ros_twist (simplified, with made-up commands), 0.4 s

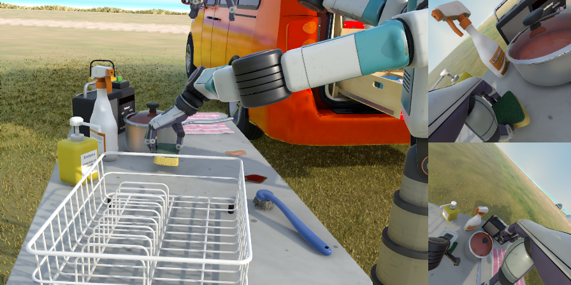R 585 -106 415, 0 0 -100, 100 0 0, 93, tips 15 -10 122, 21 103 119, 4 105 123, -13 105 119, -28 101 98. L 664 31 55, 0 0 -100, -97 -23 0, 42, tips 17 -14 122, 21 -72 123, 4 -71 123, -12 -68 120, -28 -67 108. Camera 221 1053 445, 27 -91 -31, -95 -29 4

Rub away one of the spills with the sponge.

right_twist: {linear: {x: 0.000, y: 0.000, z: 0.000}, angular: {x: 0.00, y: 0.00, z: 0.00}}
right_gripper: {position: 0.093}
right_thumb: {thumb_x: 0.000, thumb_y: 0.000, thumb_z: 0.000}
right_index: {index_x: 0.000, index_y: 0.000, index_z: 0.000}
right_middle: {middle_x: 0.000, middle_y: 0.000, middle_z: 0.000}
right_ring: {ring_x: 0.000, ring_y: 0.000, ring_z: 0.000}
right_little: {little_x: 0.000, little_y: 0.000, little_z: 0.000}
left_twist: {linear: {x: -0.122, y: -0.201, z: 0.002}, angular: {x: 0.02, y: -0.01, z: 0.16}}
left_gripper: {position: 0.028}
left_thumb: {thumb_x: 0.002, thumb_y: 0.003, thumb_z: 0.001}
left_index: {index_x: 0.000, index_y: 0.000, index_z: 0.000}
left_middle: {middle_x: 0.000, middle_y: 0.000, middle_z: 0.000}
left_ring: {ring_x: 0.000, ring_y: 0.000, ring_z: 0.000}
left_little: {little_x: 0.000, little_y: 0.000, little_z: 0.000}
